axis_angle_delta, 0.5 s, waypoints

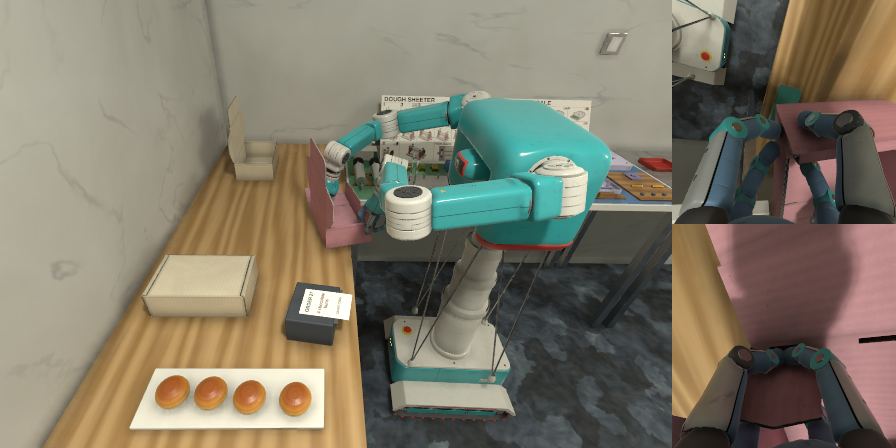R 563 -135 17, 24 2 -97, -71 68 -16, 1, tips 0 -7 121, 7 0 122, 0 7 122, -6 0 122. L 395 32 54, 21 1 -98, 42 90 10, 27, tips 0 26 122, 13 0 119, 0 -14 118, -18 0 120. Base. Camera 500 903 692, 1 -81 -59, -100 -3 3

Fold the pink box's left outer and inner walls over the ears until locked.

right position: -0.2 0.1 -1.3; rotation: -0.24 0.88 0.42 1.1; gripper: 0.0; thumb: 0.0 2.2 -1.6; index: -3.2 0.0 -2.9; middle: 0.0 -3.4 -3.2; ring: 3.3 0.0 -3.1
left position: -0.1 0.1 -0.8; rotation: 0.57 0.73 -0.38 4.8; gripper: 5.1; thumb: 0.0 0.8 0.0; index: 1.7 0.0 0.4; middle: 0.0 -1.5 0.4; ring: -1.8 0.0 0.3
base: 0.0 0.0 0.0
